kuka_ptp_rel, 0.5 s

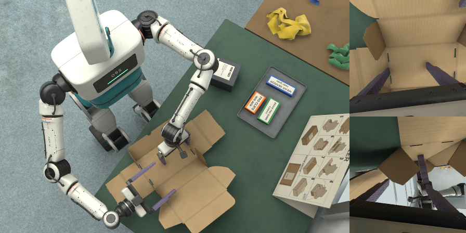R joints 52 37 -46 63 137 -78 109, 552 -108 912, -1 99 -14, -96 2 27, 128. L joints 100 12 -108 86 97 -74 73, 484 16 816, 8 0 -100, 1 -100 0, 127. Torso joints 275. Base. Camera 773 -208 2346, -26 20 -94, 64 77 -1

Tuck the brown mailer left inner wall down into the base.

R: PTP_REL {A1 -4.90, A2 6.63, A3 3.07, A4 6.14, A5 1.72, A6 2.76, A7 0.35}
L: PTP_REL {A1 -0.48, A2 -6.13, A3 1.08, A4 -5.42, A5 1.34, A6 -0.68, A7 -3.80}
L: GRIP(128.0)
SET_torso({t1 2.4})
